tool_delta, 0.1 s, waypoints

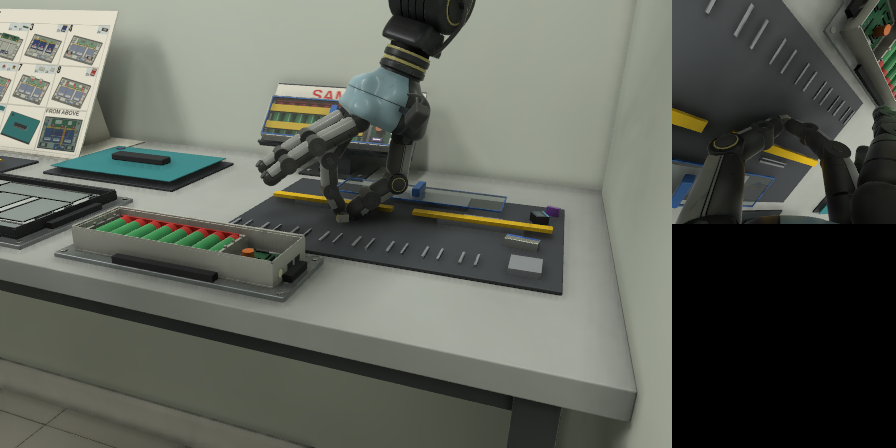R 21 236 738, -35 93 -9, -91 -36 -22, 1, tips 0 -13 176, 30 117 163, 0 11 178, -30 116 165. Base. Camera 269, 1 34 94, 100 -2 0

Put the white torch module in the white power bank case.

R509512489503492523499t500502499i500496503m500496499r500497502 B500500500
